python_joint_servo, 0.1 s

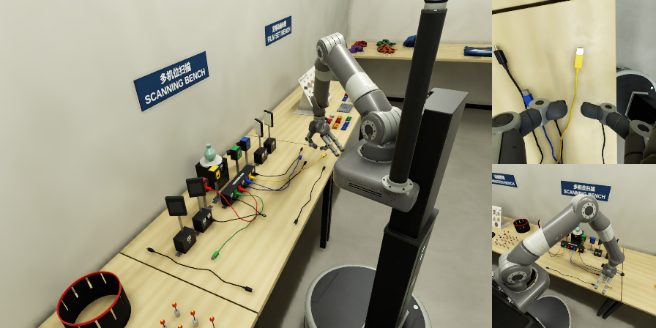R joints 25 53 -16 98 12 39 114, 499 -340 78, -2 0 -100, -100 -4 2, 17, tips 0 -21 158, 30 125 157, 0 19 160, -30 125 157. Torso joints 876. Base. Camera -272 1027 956, 60 -60 -52, -74 -67 -8
arm.servo_j([0.437, 0.919, -0.280, 1.714, 0.214, 0.677, 1.984])
arm.gripper.move(0.017)
arm.move_thumb(0.000, -0.021, 0.158)
arm.move_index(0.030, 0.125, 0.157)
arm.move_middle(0.000, 0.019, 0.160)
arm.move_ring(-0.030, 0.125, 0.157)
torso.move(0.876)
base.move(0.000, 0.000, 0.000)

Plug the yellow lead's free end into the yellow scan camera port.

arm.servo_j([0.484, 0.956, -0.280, 1.663, 0.213, 0.686, 1.943])
arm.move_index(0.030, 0.124, 0.157)
